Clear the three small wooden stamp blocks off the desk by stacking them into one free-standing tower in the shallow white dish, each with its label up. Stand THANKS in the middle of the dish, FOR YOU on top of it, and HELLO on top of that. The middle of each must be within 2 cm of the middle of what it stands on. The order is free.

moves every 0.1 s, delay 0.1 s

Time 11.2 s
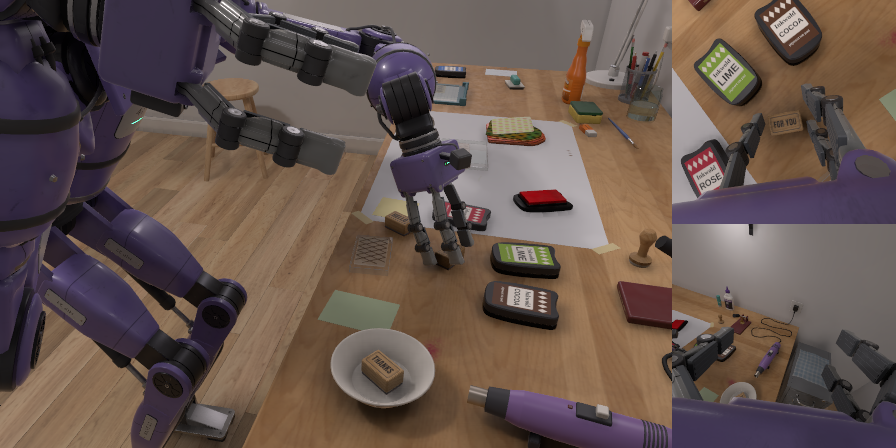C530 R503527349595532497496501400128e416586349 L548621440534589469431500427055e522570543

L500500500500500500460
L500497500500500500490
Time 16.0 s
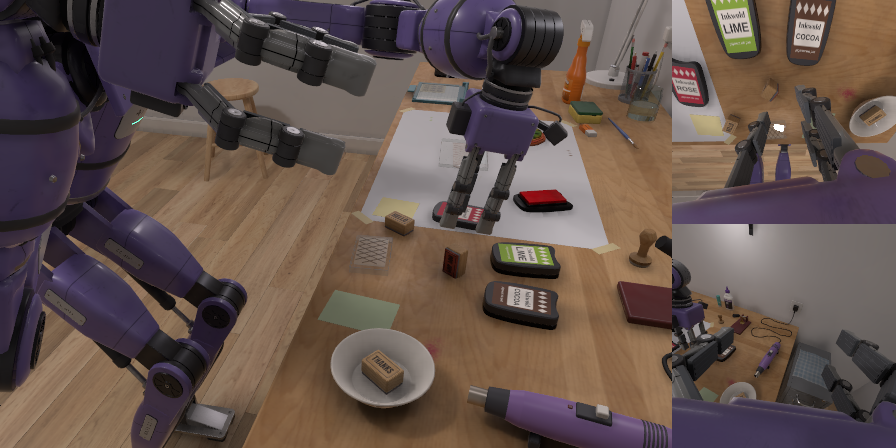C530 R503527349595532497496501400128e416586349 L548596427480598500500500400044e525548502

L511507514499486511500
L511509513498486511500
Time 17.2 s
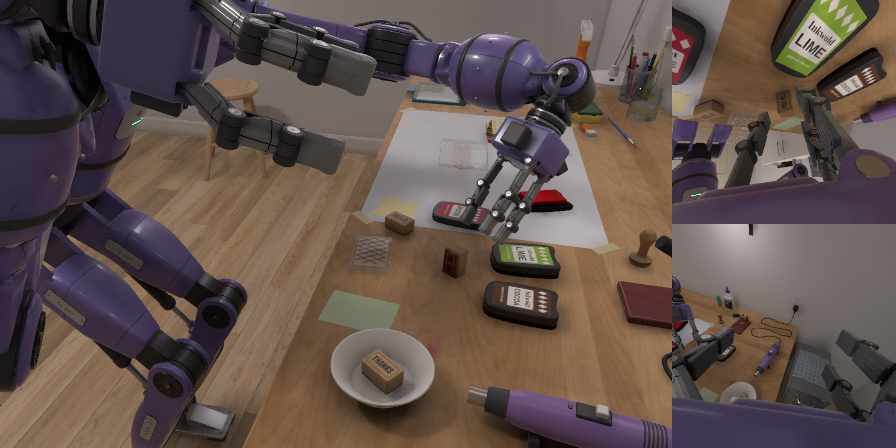C530 R503526349595532497496501400128e416586348 L559610441447577463558501418044e525562516

hold
L494509498499497500500
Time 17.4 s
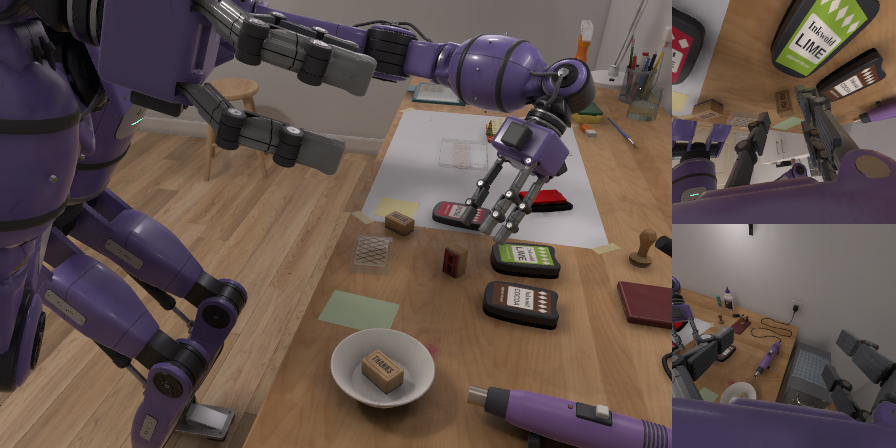C530 R503527348595532497496501400128e416586348 L559610441447577463558501419044e525562516

L488517495499495500500
L487518494500496500500
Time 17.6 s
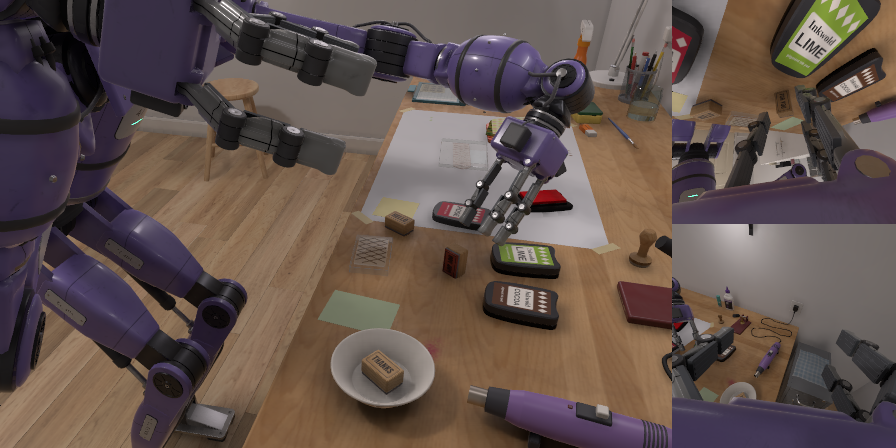C530 R503527348595532497496501400128e416586348 L558611440448577462559500420044e525564518

L489515492500498500500
L492513494
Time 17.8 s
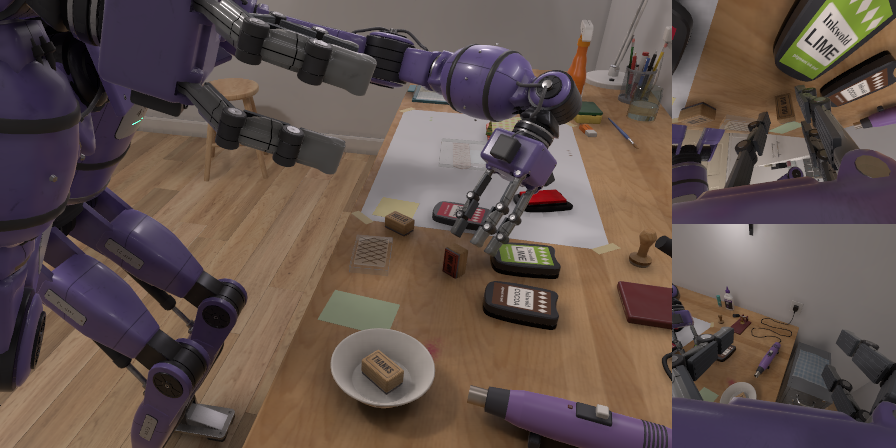C530 R503526349595532497496501400128e416586348 L555615439450577460562500422044e525567521

L494509496
L497504498
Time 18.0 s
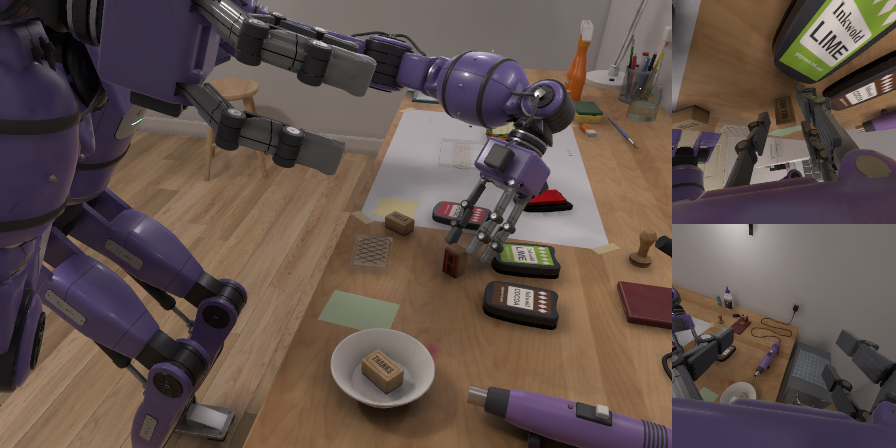C530 R503527348595532497496501400128e416586348 L553618437450577460563500422044e524569521

L499501499
hold
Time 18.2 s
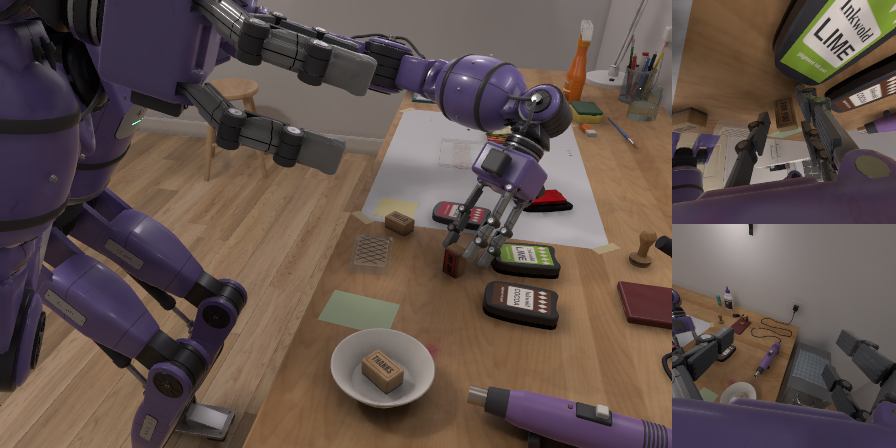C530 R503526349595532497496501400128e416586348 L553619437450577460563500422044e524570521

hold
L500500500500500500460
L500500500500500500460
L500500500500500500460
hold
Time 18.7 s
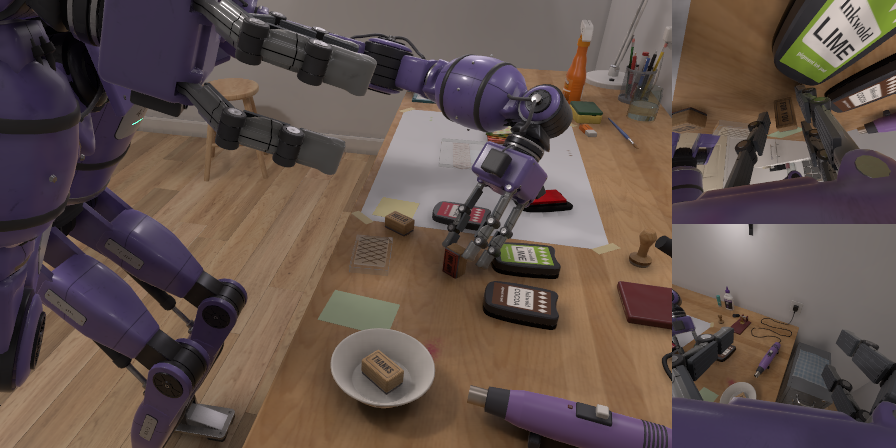C530 R503526349595532497496501400128e416586348 L553619437450577460563500422044e524570521

L500500500500500500460
hold
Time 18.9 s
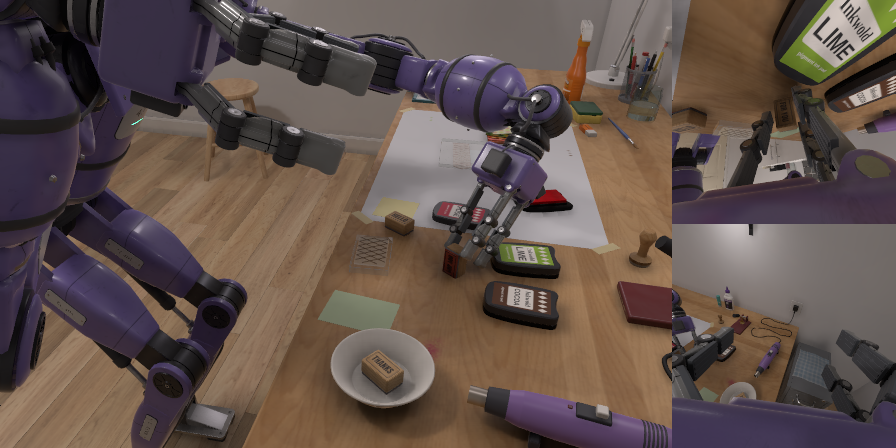C530 R503526349595532497496501400128e416586348 L553619437450577460563500422029e524570521

L500498500
L500488500500501499500
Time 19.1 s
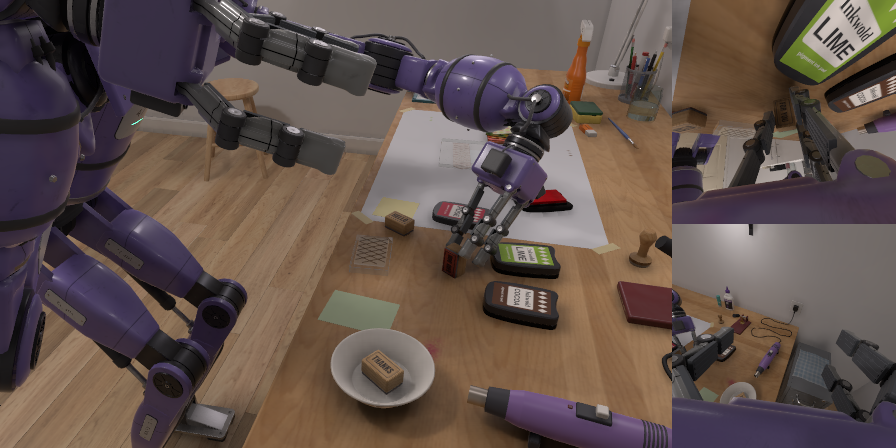C530 R503526349595532497496501400128e416586348 L553619437450577460563500422029e524570521

L500477499501503498500
L499473498504507494500
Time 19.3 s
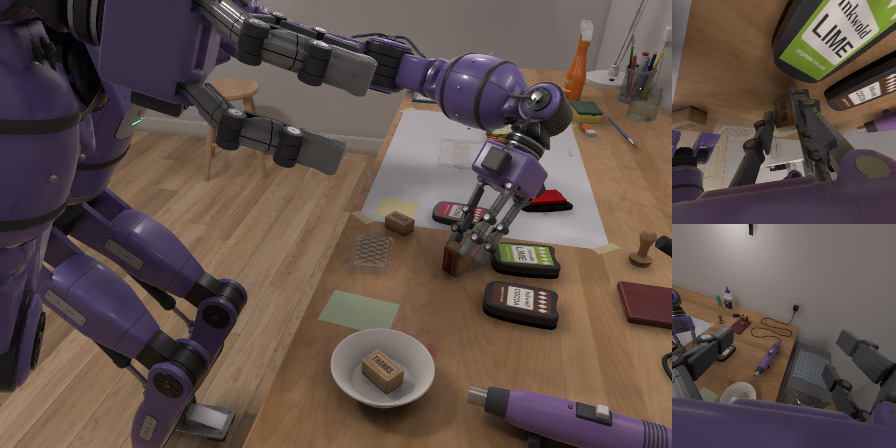C530 R503527349595532497496501400128e416586348 L553617437450577460562500422029e524569522

L497477496507511491500
L493481492508513489500
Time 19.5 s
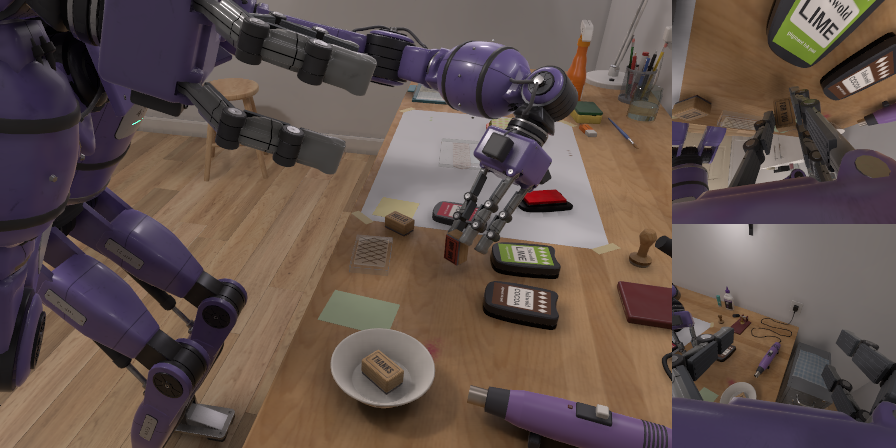C530 R503526349595532497496501400128e416586348 L552611436451580464558499419029e525565520

L491484488507514488500
L489488485506514488500
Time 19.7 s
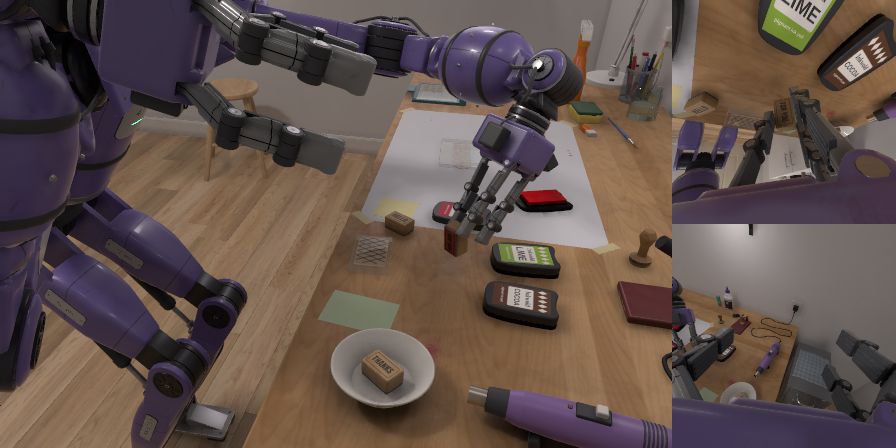C530 R503526349595532497496501400128e416586348 L552608435454584472552500415029e526560516

L487493484505514488500
L486497482505513487500
